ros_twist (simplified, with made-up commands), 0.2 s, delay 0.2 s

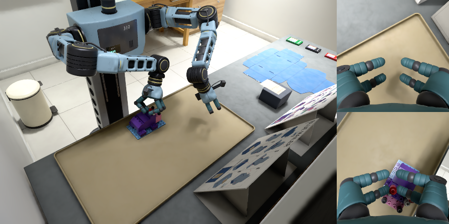R 425 -70 115, 25 -43 -87, -87 -50 0, 10, tips 19 -13 109, 19 13 109, -19 14 109, -19 -13 109. L 549 222 89, 25 43 -87, 86 -50 0, 26, tips 19 21 109, 19 -21 109, -19 -21 109, -19 21 109. Base. Camera 987 -468 805, -53 48 -70, 64 77 4

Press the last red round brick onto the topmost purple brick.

right_twist: {linear: {x: 0.000, y: 0.000, z: 0.000}, angular: {x: 0.00, y: 0.00, z: 0.00}}
right_gripper: {position: 0.010}
right_thumb: {thumb_x: 0.000, thumb_y: 0.000, thumb_z: 0.000}
right_index: {index_x: 0.000, index_y: 0.000, index_z: 0.000}
right_middle: {middle_x: 0.000, middle_y: -0.005, middle_z: 0.000}
right_ring: {ring_x: 0.000, ring_y: 0.003, ring_z: -0.006}
left_twist: {linear: {x: 0.000, y: 0.000, z: 0.000}, angular: {x: 0.00, y: 0.00, z: 0.00}}
left_gripper: {position: 0.026}
left_thumb: {thumb_x: 0.000, thumb_y: 0.000, thumb_z: 0.000}
left_index: {index_x: 0.000, index_y: 0.000, index_z: 0.000}
left_middle: {middle_x: 0.000, middle_y: 0.000, middle_z: 0.000}
left_ring: {ring_x: 0.000, ring_y: 0.000, ring_z: 0.000}
cmd_vel: {linear: {x: 0.000, y: 0.000}, angular: {z: 0.00}}
